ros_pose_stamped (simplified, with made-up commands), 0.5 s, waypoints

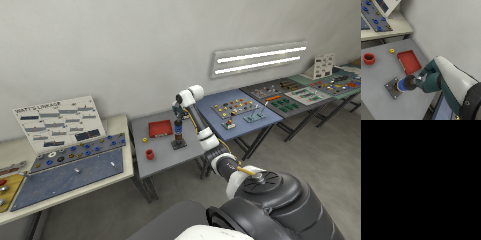R 557 -341 304, -1 -1 -100, 97 23 -1, 0, tips 15 37 124, 16 56 125, 6 44 69, -10 40 61, -21 39 55. Base. Head -32 43. Camera 63 -49 807, 62 -39 -68, -53 -85 0
pose: {position: {x: 0.5574, y: -0.3414, z: 0.3044}, orientation: {x: -0.619, y: -0.786, z: 0.005, w: 0.001}}
gripper: {position: 0.0000}
thumb: {thumb_x: 0.0147, thumb_y: 0.0367, thumb_z: 0.1241}
index: {index_x: 0.0161, index_y: 0.0557, index_z: 0.1249}
middle: {middle_x: 0.0065, middle_y: 0.0439, middle_z: 0.0687}
ring: {ring_x: -0.0096, ring_y: 0.0403, ring_z: 0.0610}
little: {little_x: -0.0211, little_y: 0.0395, little_z: 0.0551}
base: {forward: 0.0000, left: 0.0000, turn_left: 0.000}
head: {pan: -0.560, tilt: 0.749}

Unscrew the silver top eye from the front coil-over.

pose: {position: {x: 0.5580, y: -0.3422, z: 0.3077}, orientation: {x: -0.163, y: -0.987, z: 0.003, w: 0.002}}
thumb: {thumb_x: 0.0155, thumb_y: 0.0482, thumb_z: 0.1202}
index: {index_x: 0.0176, index_y: 0.0469, index_z: 0.1219}
middle: {middle_x: 0.0065, middle_y: 0.0440, middle_z: 0.0652}
ring: {ring_x: -0.0095, ring_y: 0.0408, ring_z: 0.0575}
little: {little_x: -0.0211, little_y: 0.0406, little_z: 0.0528}
head: {pan: -0.558, tilt: 0.749}
